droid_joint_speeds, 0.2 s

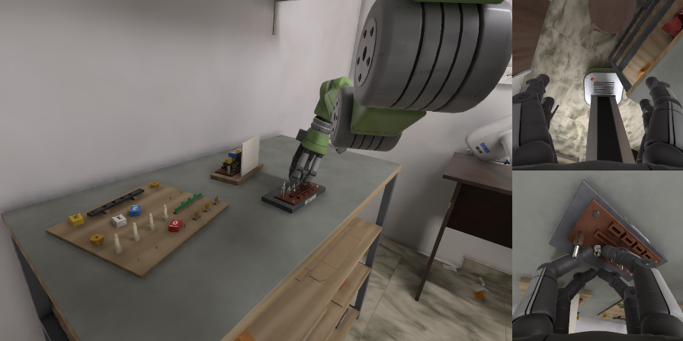R joints 88 0 47 51 154 124 -49, 169 -642 48, 29 5 -95, -17 99 0, 11, tips 19 -13 146, 18 13 147, -18 6 147, -18 -9 146. L joints -18 -23 85 55 110 159 -142, 452 78 190, 0 0 -100, 0 -100 0, 126, tips 18 74 147, 18 -74 147, -18 -74 147, -18 74 147. Torso joints 812. Base. Camera 190 102 357, 13 -92 -37, -99 -16 6

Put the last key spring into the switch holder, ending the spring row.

[-0.01, 0.00, 0.01, 0.00, -0.01, 0.01, 0.00, 0.87, 0.000, -0.012, 0.000, 0.000, 0.014, 0.001, 0.000, 0.015, 0.000, 0.000, -0.014, 0.000, 0.00, 0.00, 0.00, 0.00, 0.00, 0.00, 0.00, 0.00, 0.000, 0.000, 0.000, 0.000, 0.000, 0.000, 0.000, 0.000, 0.000, 0.000, 0.000, 0.000, 0.000, 0.000, 0.000, 0.00]
